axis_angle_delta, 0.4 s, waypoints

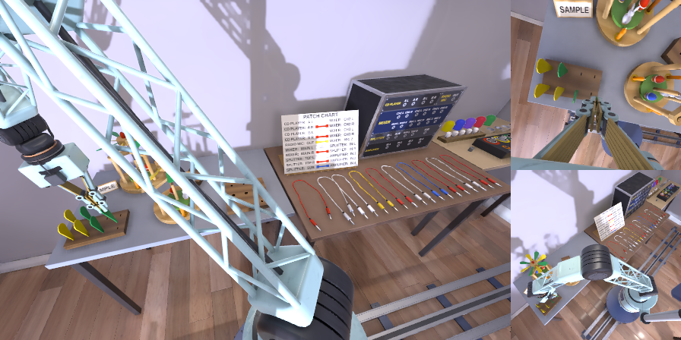R 767 123 157, -6 -11 -99, -49 -86 13, 1. Base. Camera 32 143 722, 48 -60 -64, -78 -62 0

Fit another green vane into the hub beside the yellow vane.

position: -0.6 -2.4 5.6; rotation: -0.75 0.55 0.37 34.8; gripper: 0.0
base: 0.0 0.0 0.0
